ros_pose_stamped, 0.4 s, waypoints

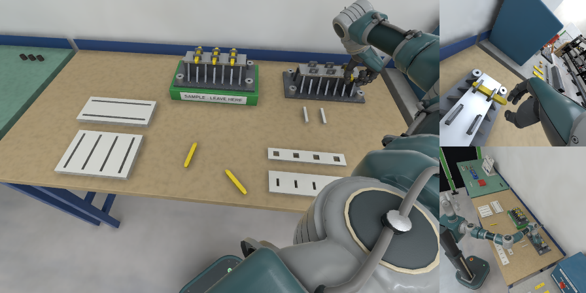R 315 -738 92, 0 -2 -100, -66 -75 1, 19, tips 15 30 124, 24 63 125, 7 64 125, -10 40 66, -22 40 59. Base. Head -35 56. Camera 110 -48 540, 46 -32 -83, -57 -82 0
pose: {position: {x: 0.3146, y: -0.7384, z: 0.0923}, orientation: {x: 0.935, y: -0.354, z: 0.003, w: 0.008}}
gripper: {position: 0.0186}
thumb: {thumb_x: 0.0152, thumb_y: 0.0299, thumb_z: 0.1244}
index: {index_x: 0.0239, index_y: 0.0633, index_z: 0.1249}
middle: {middle_x: 0.0069, middle_y: 0.0638, middle_z: 0.1250}
ring: {ring_x: -0.0098, ring_y: 0.0404, ring_z: 0.0658}
little: {little_x: -0.0218, little_y: 0.0398, little_z: 0.0588}
base: {forward: 0.0000, left: 0.0000, turn_left: 0.000}
head: {pan: -0.610, tilt: 0.977}

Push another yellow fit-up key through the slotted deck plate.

pose: {position: {x: 0.3269, y: -0.7302, z: 0.0912}, orientation: {x: 0.935, y: -0.353, z: -0.002, w: 0.004}}
gripper: {position: 0.0190}
thumb: {thumb_x: 0.0153, thumb_y: 0.0293, thumb_z: 0.1244}
index: {index_x: 0.0239, index_y: 0.0634, index_z: 0.1249}
middle: {middle_x: 0.0069, middle_y: 0.0637, middle_z: 0.1250}
ring: {ring_x: -0.0099, ring_y: 0.0407, ring_z: 0.0650}
little: {little_x: -0.0208, little_y: 0.0388, little_z: 0.0597}
